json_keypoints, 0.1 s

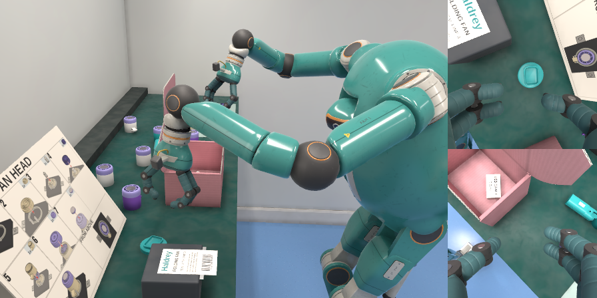R 513 -201 196, 34 29 -89, 74 -67 7, 53, tips 0 -36 146, 12 35 147, -12 34 147. L 598 331 130, 17 11 -98, 91 -40 11, 41, tips 0 30 131, 12 -28 130, -12 -28 130. Base. Camera 445 1124 607, 3 -92 -39, -100 -4 2
{"right": {"points": [471.7, -235.3, 303.3, 485.6, -176.2, 193.5, 539.7, -225.0, 198.4], "thumb": [0.0, -35.5, 145.7], "index": [11.5, 34.7, 146.8], "middle": [-11.5, 34.5, 146.8]}, "left": {"points": [578.2, 318.3, 247.4, 626.0, 318.7, 133.2, 570.8, 343.3, 126.4], "thumb": [0.0, 29.9, 131.3], "index": [11.5, -28.0, 129.9], "middle": [-11.5, -28.0, 129.9]}, "base": [0.0, 0.0, 0.000]}

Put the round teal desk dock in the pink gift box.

{"right": {"points": [470.8, -238.8, 305.1, 484.4, -179.8, 195.3, 538.7, -228.7, 200.1], "thumb": [0.0, -35.8, 145.8], "index": [11.5, 34.8, 146.8], "middle": [-11.5, 34.9, 146.9]}, "left": {"points": [618.3, 310.5, 226.5, 659.0, 314.8, 109.0, 596.1, 333.4, 106.2], "thumb": [0.0, 31.1, 129.2], "index": [11.5, -30.9, 130.5], "middle": [-11.5, -30.9, 130.5]}, "base": [0.1, 0.1, 0.000]}
